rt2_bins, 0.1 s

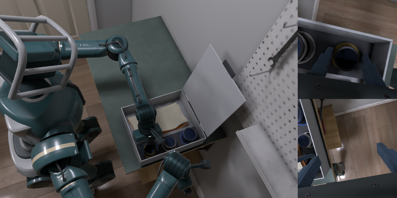R 406 -386 207, 26 1 -97, 0 -100 -1, 110. L 364 -223 47, 0 -41 -91, -100 0 0, 54. Base. Camera 164 -510 1119, 24 42 -87, 93 -36 7

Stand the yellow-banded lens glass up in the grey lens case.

0 128 128 128 128 128 128 0 128 128 132 128 128 128 116 128 128 128
